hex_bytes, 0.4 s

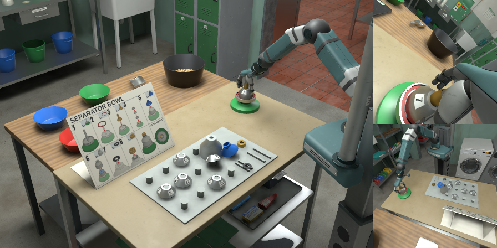R 295 1059 1909, 1 100 2, -50 -1 86, 78, tips 16 0 124, 24 93 125, 7 93 126. Base. Camera 1158, 0 55 83, 100 0 0

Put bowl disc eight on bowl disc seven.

8C579367E7FE8067A72EB800800800800800800800800800800800800
